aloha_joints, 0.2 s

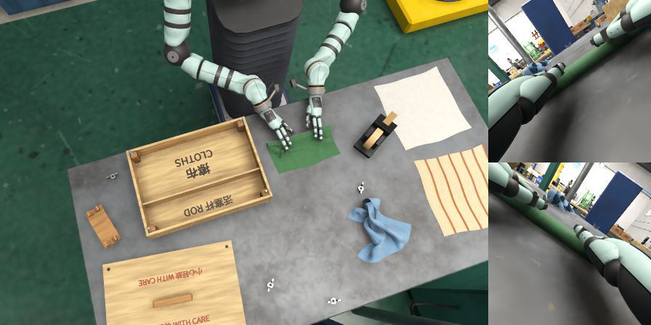R joints 28 26 -55 88 -4 -49 96, 504 -54 826, 33 28 -90, 93 3 36, 24, tips 47 88 62, 23 119 83, 4 129 86. L joints 25 23 -50 87 -3 -48 88, 503 54 825, 33 -28 -90, -94 3 -35, 25, tips 46 -87 62, 22 -120 82, 4 -129 85. Torso joints 336. Base. Camera 958 -358 2091, -29 10 -95, 31 95 1
[0.433, 0.399, -0.867, 1.527, -0.060, -0.832, 1.534, 0.31, 0.046, -0.087, 0.062, 0.022, -0.120, 0.082, 0.004, -0.129, 0.085, 0.491, 0.450, -0.962, 1.534, -0.072, -0.860, 1.672, 0.30, 0.047, 0.088, 0.062, 0.023, 0.119, 0.083, 0.004, 0.129, 0.086, 0.336, 0.000, 0.000, 0.000]

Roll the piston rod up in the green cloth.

[0.434, 0.399, -0.866, 1.527, -0.059, -0.832, 1.533, 0.31, 0.046, -0.087, 0.063, 0.023, -0.120, 0.082, 0.004, -0.129, 0.085, 0.493, 0.449, -0.963, 1.530, -0.068, -0.860, 1.671, 0.31, 0.047, 0.088, 0.062, 0.023, 0.120, 0.079, 0.004, 0.129, 0.086, 0.336, 0.000, 0.000, 0.000]
